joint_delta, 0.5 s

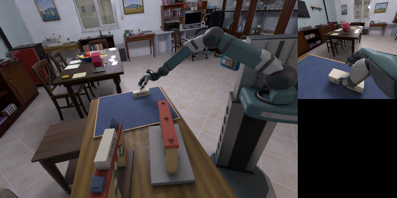R joints 106 56 76 -6 57, -124 -755 88, 36 -58 -73, -85 -52 0, 52, tips 15 13 124, 21 80 125, 4 80 125. Torso joints 636. Base. Camera 793 -354 589, -79 -30 -53, -30 95 -9

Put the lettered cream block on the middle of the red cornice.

R500539490471500501t500500500i500500500m500500500 B500500500
